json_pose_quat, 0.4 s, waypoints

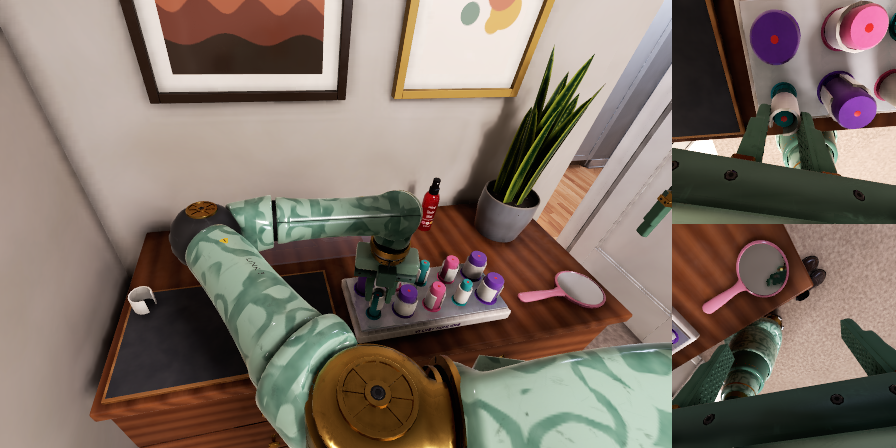R 494 -355 250, 0 0 -100, 0 -100 0, 110. L 376 202 102, 0 1 -100, 0 -100 -1, 28. Base. Camera -56 275 638, 77 4 -64, 10 -99 6
{"right": {"position": [0.494, -0.355, 0.250], "rotation": [0.000, -1.000, 0.000, 0.000], "gripper": 0.110}, "left": {"position": [0.376, 0.202, 0.102], "rotation": [0.003, -1.000, 0.002, -0.001], "gripper": 0.028}, "base": [0.000, 0.000, 0.000]}

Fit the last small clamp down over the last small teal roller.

{"right": {"position": [0.495, -0.355, 0.250]}, "left": {"position": [0.376, 0.200, 0.068], "rotation": [0.001, -1.000, 0.001, 0.001], "gripper": 0.001}}
